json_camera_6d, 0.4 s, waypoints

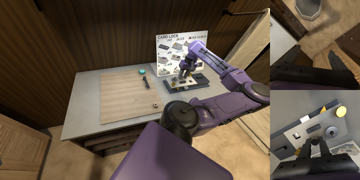R 343 -98 719, 0 65 76, -100 -3 3, 30. L -400 219 234, 0 65 76, -60 61 -52, 94. Base. Head -53 49. Camera 549, 0 -65 -76
{"right": {"position": [0.343, -0.098, 0.719], "rotation": [-0.044, 0.762, -0.646, -0.999, -0.034, 0.028], "gripper": 0.030}, "left": {"position": [-0.400, 0.219, 0.234], "rotation": [0.800, 0.457, -0.389, -0.601, 0.608, -0.520], "gripper": 0.094}, "base": [0.000, 0.000, 0.000], "head": [-0.923, 0.862]}

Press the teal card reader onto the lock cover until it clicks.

{"right": {"position": [0.280, -0.114, 0.692], "rotation": [0.069, 0.760, -0.646, -0.998, 0.051, -0.046], "gripper": 0.054}, "left": {"position": [-0.400, 0.219, 0.234], "rotation": [0.800, 0.457, -0.389, -0.600, 0.608, -0.520], "gripper": 0.094}, "base": [0.000, 0.000, 0.000], "head": [-0.923, 0.862]}
